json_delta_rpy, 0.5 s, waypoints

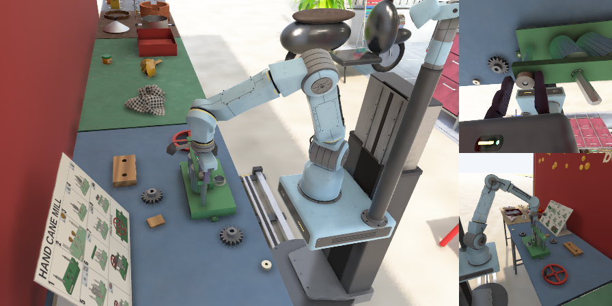R 523 52 964, 1 -1 -100, 13 -99 1, 37. Base. Camera 690 934 1650, -23 -79 -57, -97 24 5

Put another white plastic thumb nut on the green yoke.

{"arm": {"position": {"x": -6.1, "y": 17.0, "z": 25.0}, "rotation": {"roll": -0.1, "pitch": 0.2, "yaw": 8.7}, "grip": 0.64}, "base": {"forward": -0.1, "left": 0.3, "turn_left": 0.0}}
